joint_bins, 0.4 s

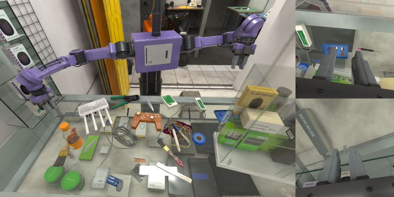R joints 147 94 44 72 -54 -123 136, 384 -686 1057, 0 0 -100, 91 -42 0, 20. L joints 123 84 88 111 -30 -129 57, 435 385 1223, 24 -9 -97, 34 94 0, 34. Torso joints 815. Base. Camera 1011 -256 1608, -73 15 -67, 20 98 -1

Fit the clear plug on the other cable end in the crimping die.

121 129 117 128 119 154 120 54 128 128 128 128 128 128 128 94 128 128 128 128
